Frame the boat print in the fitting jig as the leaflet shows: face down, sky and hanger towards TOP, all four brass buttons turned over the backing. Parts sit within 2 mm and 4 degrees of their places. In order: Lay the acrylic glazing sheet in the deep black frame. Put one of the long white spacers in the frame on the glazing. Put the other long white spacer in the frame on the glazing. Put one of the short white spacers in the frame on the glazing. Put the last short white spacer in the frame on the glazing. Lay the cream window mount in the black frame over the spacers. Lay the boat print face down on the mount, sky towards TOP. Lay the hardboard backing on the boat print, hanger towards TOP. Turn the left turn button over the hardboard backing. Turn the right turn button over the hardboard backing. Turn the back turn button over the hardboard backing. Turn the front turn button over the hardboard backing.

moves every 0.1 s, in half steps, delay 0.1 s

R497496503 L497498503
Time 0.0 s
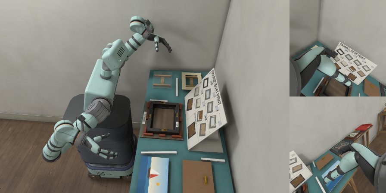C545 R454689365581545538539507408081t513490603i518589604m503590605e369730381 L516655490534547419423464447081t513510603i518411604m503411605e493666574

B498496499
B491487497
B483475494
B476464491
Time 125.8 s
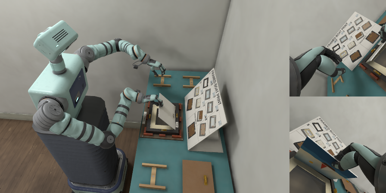C545 R510726453569571486569430482000t513531604i520540605m505543605e437725395 L512703497532594491409534524021t513478604i520444606m506444605e441690569

R465536501500496483500
R482528498500498489500
R496516496500498494500
R503504494
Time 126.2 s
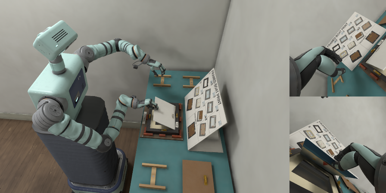C545 R505733454576563487561423483000t513531604i520540605m505542605e433729392 L511703497532594491409534524021t513478604i520444606m506444605e441690569

R504500496
R504498496
R503498497
hold
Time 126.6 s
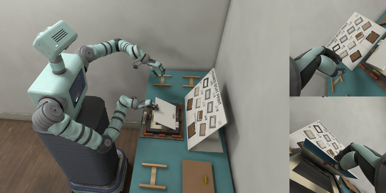C545 R506734453577563488561422483000t513530604i520540605m505542604e433729391 L511702497532594491409534524021t513478604i520444606m506444605e441690569

hold
R496490499
R492484497
R486474500501500499500
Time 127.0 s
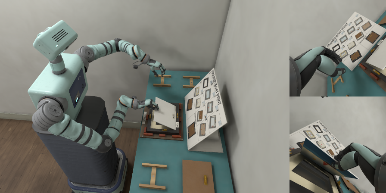C545 R505733453577563488561423483000t513530604i520540605m505542605e433729391 L512703497532594491409534524021t513478604i520444606m506444605e441690569

R482466501
R483462500500500500500
R492462500499498504500e511490500
R510458499498496510500e523480500
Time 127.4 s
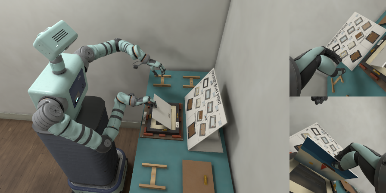C545 R502726454576564488562423483000t513531604i520541605m505543605e432729392 L511703497532594491409534524021t513478604i520444606m506444605e441690569

R528454498500494514500e530472502
R537450498498492518500
R538452496498492518500
R528462498498494513500
